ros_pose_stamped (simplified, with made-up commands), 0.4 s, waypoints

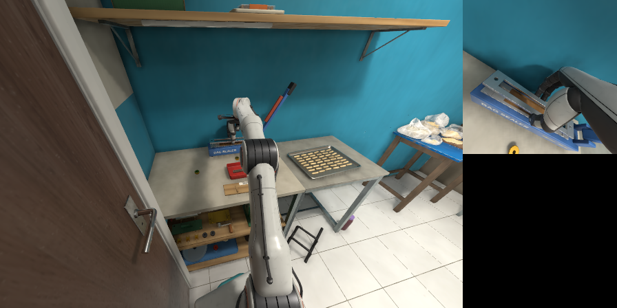R 842 -240 900, 0 0 -100, 98 -21 0, 46, tips 22 30 176, 33 97 178, 9 97 178, -14 60 80, -31 59 72. Camera 23 120 1423, 74 -32 -59, -40 -92 0
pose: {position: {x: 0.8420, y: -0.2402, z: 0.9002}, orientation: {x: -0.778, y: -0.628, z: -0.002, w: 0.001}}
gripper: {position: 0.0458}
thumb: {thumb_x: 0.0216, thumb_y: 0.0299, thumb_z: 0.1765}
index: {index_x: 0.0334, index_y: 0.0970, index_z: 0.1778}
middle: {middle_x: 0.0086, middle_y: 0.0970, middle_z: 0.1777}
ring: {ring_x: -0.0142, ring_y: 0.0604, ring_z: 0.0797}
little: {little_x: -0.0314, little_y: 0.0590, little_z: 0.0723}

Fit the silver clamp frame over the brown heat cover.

pose: {position: {x: 0.8388, y: -0.2389, z: 0.8994}, orientation: {x: -0.777, y: -0.629, z: -0.002, w: 0.001}}
gripper: {position: 0.0313}
thumb: {thumb_x: 0.0236, thumb_y: 0.0599, thumb_z: 0.1689}
index: {index_x: 0.0317, index_y: 0.0812, index_z: 0.1738}
middle: {middle_x: 0.0081, middle_y: 0.0824, middle_z: 0.1725}
ring: {ring_x: -0.0144, ring_y: 0.0607, ring_z: 0.0796}
little: {little_x: -0.0302, little_y: 0.0590, little_z: 0.0728}
